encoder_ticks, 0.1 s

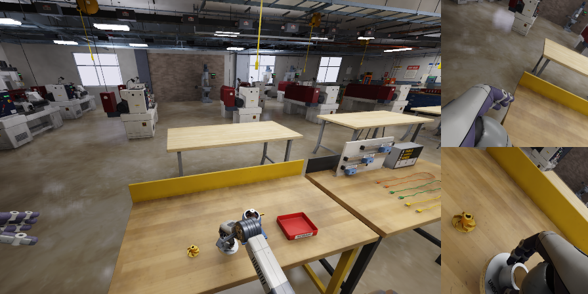R joints 4 13 15 100 15 -67 -7, 535 -373 957, 6 -3 -100, 99 -10 6, 33, tips 14 22 124, 24 67 125, 6 74 125, -10 43 56, -22 41 51. L joints 43 18 -3 107 48 -93 60, 613 145 1313, 9 -81 -58, -97 -20 14, 96, tips 15 12 123, 21 -106 124, 4 -106 125, -13 -107 122, -28 -104 102. Torso joints 897. Base. Camera 127 -51 1643, 75 -53 -40, -57 -82 0
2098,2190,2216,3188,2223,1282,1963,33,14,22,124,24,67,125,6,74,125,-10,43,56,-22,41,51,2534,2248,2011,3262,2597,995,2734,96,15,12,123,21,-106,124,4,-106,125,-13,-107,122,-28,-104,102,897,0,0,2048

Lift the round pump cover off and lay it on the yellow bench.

2098,2192,2175,3113,2160,1328,2082,18,16,43,118,23,59,123,6,61,121,-10,43,56,-21,41,51,2533,2250,2015,3264,2601,994,2734,96,15,12,123,21,-106,124,4,-106,125,-13,-107,122,-28,-104,102,896,0,0,2048
